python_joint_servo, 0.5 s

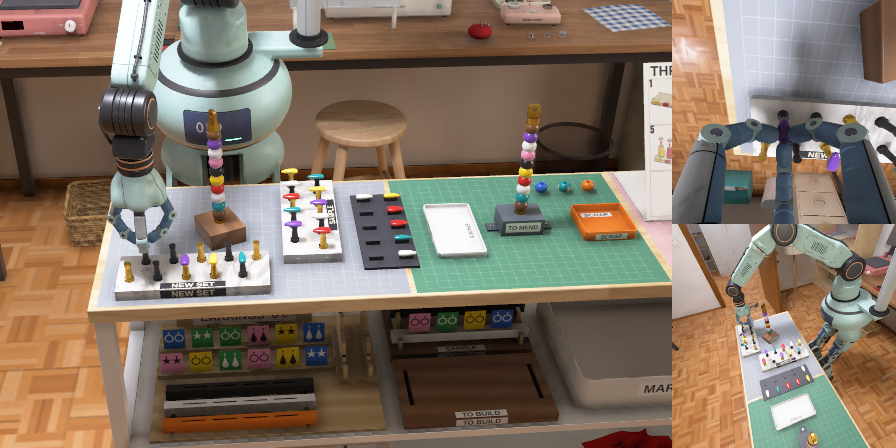R joints 11 47 80 2 46 -76, 567 -112 62, 0 0 -100, 44 90 0, 12, tips 0 -15 133, 13 7 133, -10 6 133. Torso joints 287. Base. Camera 1926 93 965, -84 8 -54, 8 100 1
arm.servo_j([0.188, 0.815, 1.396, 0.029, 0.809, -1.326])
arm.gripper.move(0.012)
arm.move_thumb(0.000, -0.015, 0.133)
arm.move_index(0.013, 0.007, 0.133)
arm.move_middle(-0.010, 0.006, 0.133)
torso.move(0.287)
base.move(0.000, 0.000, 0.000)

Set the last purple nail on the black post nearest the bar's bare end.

arm.servo_j([0.188, 0.832, 1.390, 0.029, 0.800, -1.326])
arm.gripper.move(0.000)
arm.move_thumb(0.000, -0.011, 0.131)
arm.move_index(0.008, 0.002, 0.128)
arm.move_middle(-0.008, 0.005, 0.132)
